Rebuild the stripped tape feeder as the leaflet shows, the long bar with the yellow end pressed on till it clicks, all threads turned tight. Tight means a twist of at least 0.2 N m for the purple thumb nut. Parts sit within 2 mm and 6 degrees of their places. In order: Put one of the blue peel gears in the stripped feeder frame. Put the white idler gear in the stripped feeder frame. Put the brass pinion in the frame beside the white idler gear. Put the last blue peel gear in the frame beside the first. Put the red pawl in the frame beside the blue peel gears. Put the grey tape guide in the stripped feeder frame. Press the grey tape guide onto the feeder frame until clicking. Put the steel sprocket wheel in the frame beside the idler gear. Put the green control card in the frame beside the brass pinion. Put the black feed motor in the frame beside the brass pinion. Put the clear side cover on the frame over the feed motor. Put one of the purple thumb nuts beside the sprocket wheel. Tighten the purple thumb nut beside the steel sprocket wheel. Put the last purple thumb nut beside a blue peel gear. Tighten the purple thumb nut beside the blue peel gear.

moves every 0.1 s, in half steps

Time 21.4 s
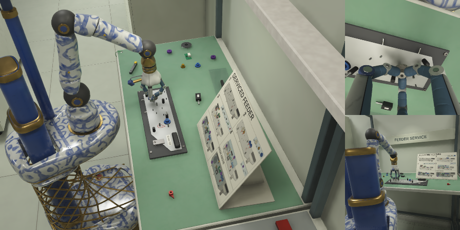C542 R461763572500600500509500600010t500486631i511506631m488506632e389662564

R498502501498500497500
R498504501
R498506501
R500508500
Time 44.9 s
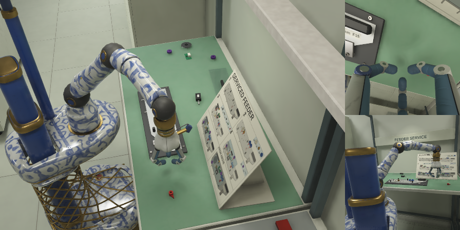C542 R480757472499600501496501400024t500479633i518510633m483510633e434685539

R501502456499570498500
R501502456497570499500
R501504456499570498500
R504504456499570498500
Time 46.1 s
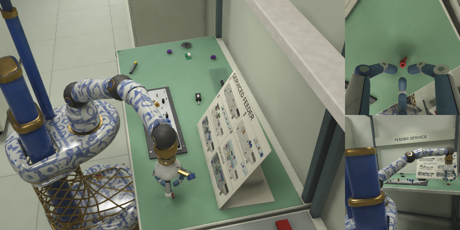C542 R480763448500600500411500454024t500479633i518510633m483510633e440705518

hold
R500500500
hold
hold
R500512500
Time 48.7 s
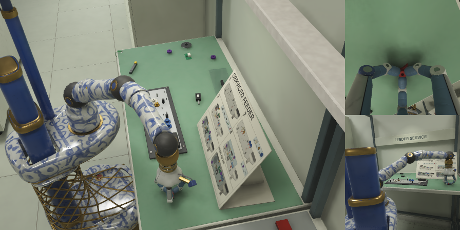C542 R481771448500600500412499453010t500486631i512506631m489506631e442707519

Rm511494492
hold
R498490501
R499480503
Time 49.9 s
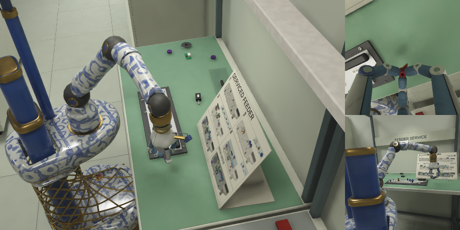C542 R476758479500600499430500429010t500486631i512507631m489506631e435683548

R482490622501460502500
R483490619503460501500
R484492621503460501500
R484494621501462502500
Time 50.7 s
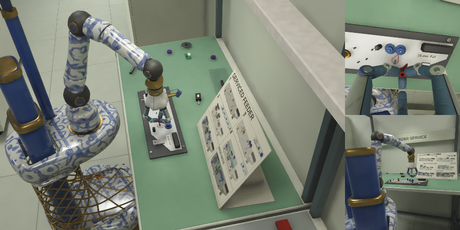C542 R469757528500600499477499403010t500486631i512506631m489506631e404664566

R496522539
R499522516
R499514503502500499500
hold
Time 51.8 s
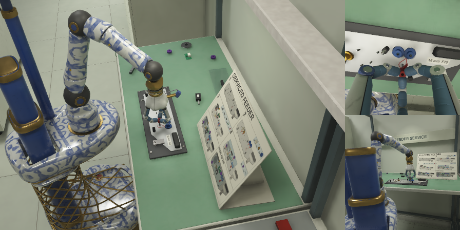C542 R469762533500600499480499402010t500486631i512506631m489506631e403664567

R500508500
R500508500
R500508500
R500508500
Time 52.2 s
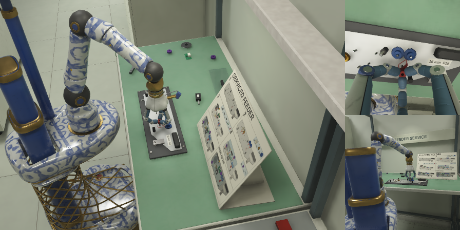C542 R469764533500600498481498402010t500486631i512506631m489506631e404665567

R500510500
R500510500
R500508500
R500508500
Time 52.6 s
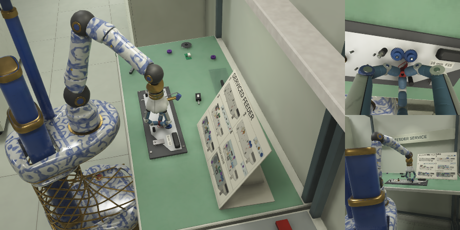C542 R469766533500600498480498402010t500486631i512506631m489506631e406665568

R500510500
R500510500
R500508500
R500506500
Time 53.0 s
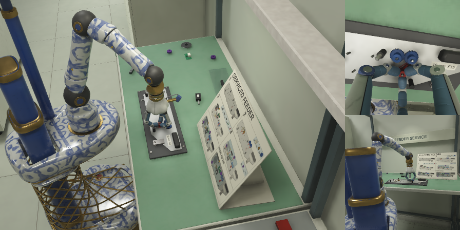C542 R469768533500600498481498402010t500486631i512506631m489506631e407666568

R500504500
hold
hold
R500500500
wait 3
Rt500505497i493497495m507497495
Rt500501499i499499499m501499499
Rt500499500i501500500m499500500
Rt500498500i501501500m499501500
Rt500498500i502501500m498501500
Rt500498500
hold
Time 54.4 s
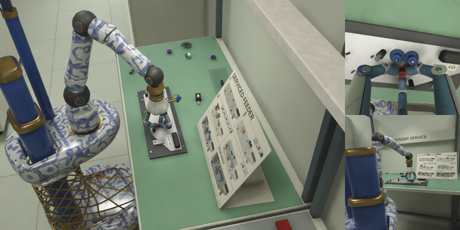C542 R469769533500600498481498402016t500483631i514508631m487508632e407666568

hold
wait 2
R500490500
R498478501500498500500t500498500i502501500m498501500
R495464513500496500500t500495501i505503501m494503501
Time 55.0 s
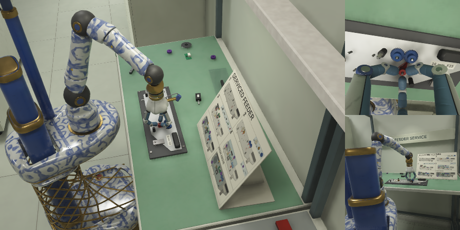C542 R468767533500600498481498402017t500483631i515508631m486508632e405665568

R490454531500492500500t500495501i505503501
R480458560500472500500t500496501m495503501
R471468585501448502500
R466482599501434502500m499501500
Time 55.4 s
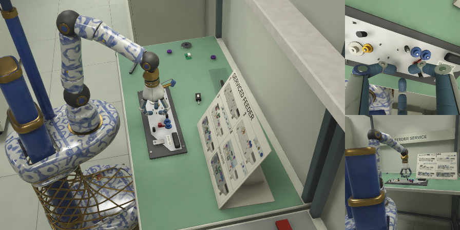C542 R464758545500600498503498400029t500478632i519511632m480511633e392662563

R466490602501428502500
R466496602501428502500
R466500602501428502500
R466502602503428501500
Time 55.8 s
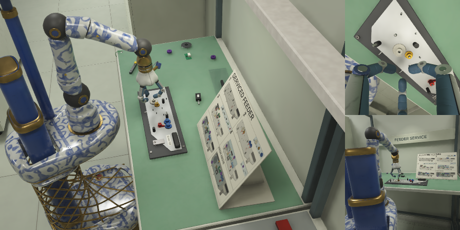C542 R457757567501600498554498416029t500477632i519511632m480511633e383661557

R465502604504426502500
R465502604502426503500
R465502604501426502500
R465502604501426502500
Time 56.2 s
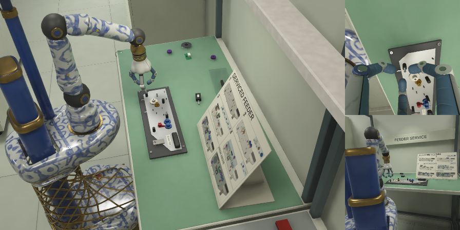C542 R449757589501600499590498456029t500477632i519511632m480511633e382661558

R465502604501426502500
R467502603502428503500
R466502602502428503500
R465504604501426502500
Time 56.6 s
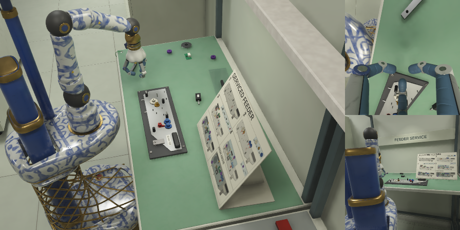C542 R442757611500600499600500510029t500477632i519511632m480511633e385661564

R465504604503426501500
R465506604501428502500
R466510602501432502500
R469516592501448502500
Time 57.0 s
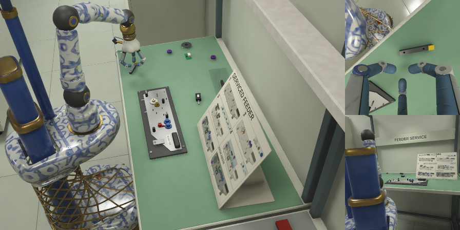C542 R434758634501600499580500560029t500477632i519511632m480511633e388663576

R475520576503468501500
R484524547503486501500
R493524522
R497514507
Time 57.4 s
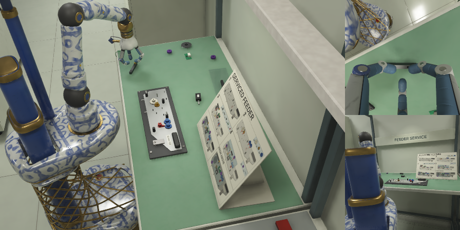C542 R431763645500600499571500571029t500477632i519511632m480511633e391664584

R499506503501500502500
hold
hold
hold
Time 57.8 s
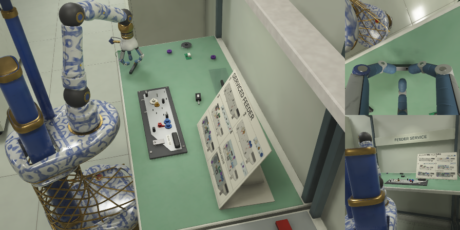C542 R430764645500600500571500571029t500477632i519511632m480511633e391665585

R502512499
R503526498
R502532499502502499500
R501530497
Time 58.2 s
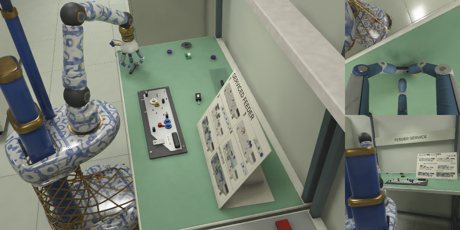C542 R431768645500600500571500571029t500477632i519511632m480511633e392665586

R501524497
R500516500e496502512
R500506500
hold
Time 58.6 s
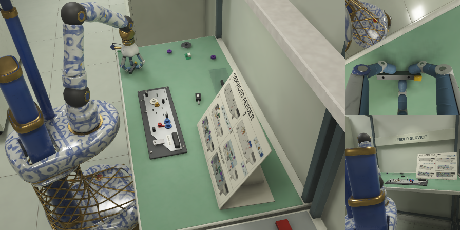C542 R431772645500600500571500570029t500477632i519511632m480511633e392666588

hold
Rt500503500i498499500m502499500
Rt500505500i496498500m504498500
Rt500505500
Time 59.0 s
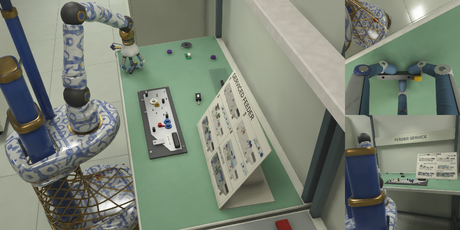C542 R431772645500600500571500570026t500479632i518510632m482511633e392666588

R500500500t500504500i496498500m504497500
Rt500503500i496498500m504497500
Rt500503500i496498500m504497500
Rt500504500i496498500m500500499
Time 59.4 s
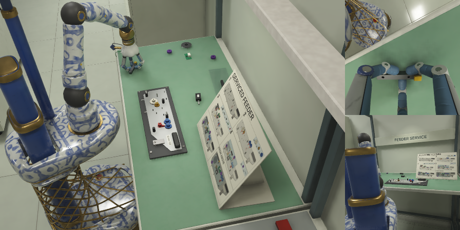C542 R431772645500600500571500570017t500484633i514508633m485508633e392666588

Rt500499500i495498500
Ri495498500
Ri495497500m501500500
Rt500503499i498499498m503499499
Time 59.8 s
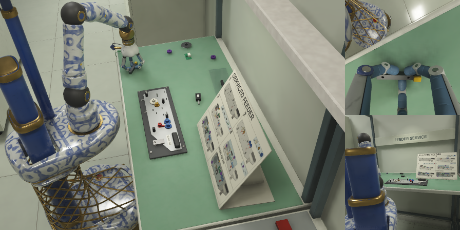C542 R431772645500600500571500570016t500483633i511506634m483509633e392666588

Rt500505498i496498496m506497497
Rt500506497i495498495m508496496
Rm507496496
hold
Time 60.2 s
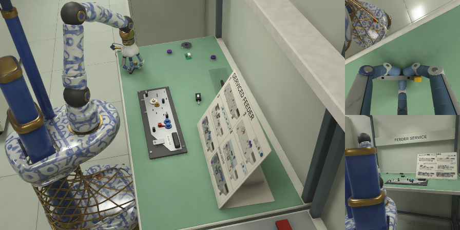C542 R431772645500600500571500570012t500486632i510504632m485509632e392666588

hold
R500488500t500506496i491497493m510494493
R502476499t500510494i486494489m515491489
R510464486500506500500t500510494
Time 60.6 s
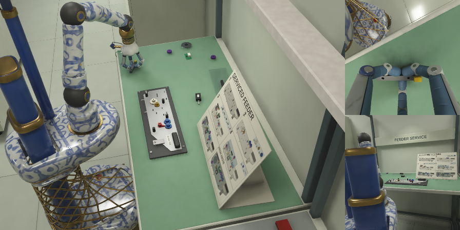C542 R431770645500600501571499570009t500488631i508501629m485509632e391665587

R518456470500516500500t500510494i488498493m517490488
R528460456500538500500m517489487
R535472449500560500500i489500494m517488487
R539482447498570501500
